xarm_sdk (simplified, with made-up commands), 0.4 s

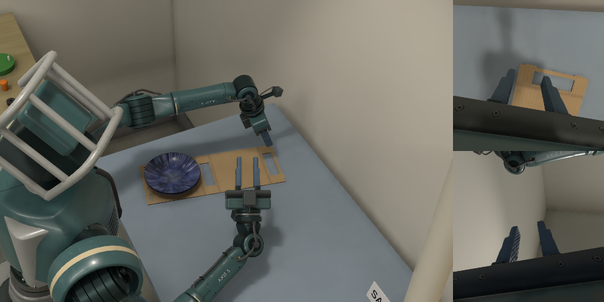R 521 65 1021, 33 72 61, -93 37 6, 30. L 696 277 859, 34 -7 -94, -20 -98 0, 44. Base. Camera -81 -1038 2289, 32 64 -70, 90 -43 1
right.set_servo_cartesian([521.2, 64.6, 1021.0, 5.4, 51.9, 72.4])
right.set_gripper_position(235)
left.set_servo_cartesian([695.6, 277.4, 858.8, -179.9, -20.1, -11.4])
left.set_gripper_position(339)
base.move(0.0, 0.0, 0.0)

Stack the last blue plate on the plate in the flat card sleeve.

right.set_servo_cartesian([520.6, 98.3, 1003.7, 31.2, 54.0, 100.9])
left.set_servo_cartesian([695.6, 277.4, 858.6, -179.9, -20.1, -11.4])
base.move(-0.1, 0.2, 0.0)
